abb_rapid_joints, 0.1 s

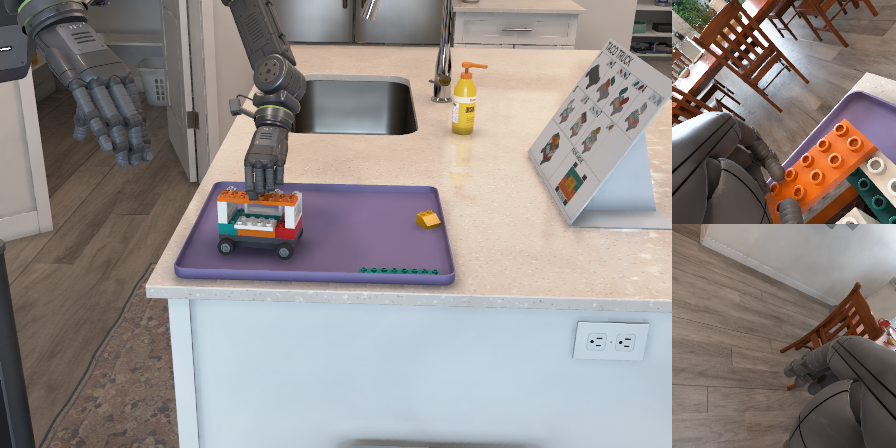R joints 120 28 -118 101 -103 61 -103, 576 -82 339, 0 0 -100, 100 0 0, 81, tips 13 -10 103, 18 89 104, 3 90 105, -11 90 102, -24 88 86. L joints 94 91 -132 113 119 -29 -69, 356 336 97, 4 -4 -100, -49 87 -5, 8, tips 15 -25 89, 15 -55 91, 5 -36 62, -8 -34 54, -18 -33 49. Torso joints 909. Base. Camera 1247 -535 588, -59 70 -40, 76 64 1
T_ROB_R: MoveAbsJ [119.8,28.5,-117.8,100.6,-103.4,61.0,-102.8], vmax, fine, tool0;
T_ROB_R: g_MoveTo 80.6;
T_ROB_R: Set_thumb [12.6,-10.4,103.3];
T_ROB_R: Set_index [17.7,89.0,104.3];
T_ROB_R: Set_middle [3.3,89.6,105.3];
T_ROB_R: Set_ring [-10.5,89.9,102.2];
T_ROB_R: Set_little [-23.7,87.8,85.8];
T_ROB_L: MoveAbsJ [94.4,91.1,-131.7,113.2,119.3,-28.7,-69.3], vmax, fine, tool0;
T_ROB_L: g_MoveTo 8.1;
T_ROB_L: Set_thumb [14.5,-24.9,89.1];
T_ROB_L: Set_index [14.9,-54.9,90.9];
T_ROB_L: Set_middle [5.4,-36.4,61.8];
T_ROB_L: Set_ring [-8.4,-34.4,54.2];
T_ROB_L: Set_little [-17.9,-32.7,49.1];
Set_torso [909.2];
Set_base [0.0,0.0,0.0];

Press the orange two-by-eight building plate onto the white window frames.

T_ROB_R: MoveAbsJ [119.9,28.5,-117.8,100.8,-103.4,61.0,-102.8], vmax, fine, tool0;
T_ROB_L: MoveAbsJ [95.3,91.6,-130.3,113.1,120.3,-33.0,-71.9], vmax, fine, tool0;
T_ROB_L: g_MoveTo 7.4;
T_ROB_L: Set_thumb [14.5,-25.9,90.1];
T_ROB_L: Set_index [14.9,-52.9,90.9];
T_ROB_L: Set_middle [5.4,-36.4,60.8];
T_ROB_L: Set_ring [-8.4,-33.4,54.2];
T_ROB_L: Set_little [-17.9,-32.9,49.7];
Set_base [0.1,-0.1,0.0];
